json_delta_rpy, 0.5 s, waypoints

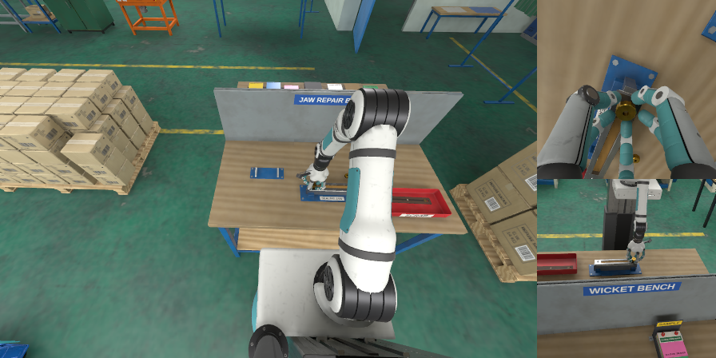R 562 -30 95, 0 0 -100, 84 -55 0, 36, tips 0 -26 147, 24 -8 146, 15 21 146, -15 21 146, -24 -8 146. Base. Camera 14 189 944, 56 1 -83, 3 -100 0

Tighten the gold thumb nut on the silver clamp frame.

{"arm": {"position": {"x": -0.5, "y": -0.1, "z": -0.1}, "rotation": {"roll": 0.0, "pitch": 0.1, "yaw": 61.6}, "grip": 0.22, "thumb": {"thumb_x": 0.0, "thumb_y": 0.4, "thumb_z": -0.6}, "index": {"index_x": 0.4, "index_y": 0.0, "index_z": 0.1}, "middle": {"middle_x": 0.1, "middle_y": 0.0, "middle_z": -0.3}, "ring": {"ring_x": -0.5, "ring_y": -0.5, "ring_z": -0.1}, "little": {"little_x": 0.2, "little_y": -0.2, "little_z": 0.1}}, "base": {"forward": -0.2, "left": -0.1, "turn_left": 0.0}}
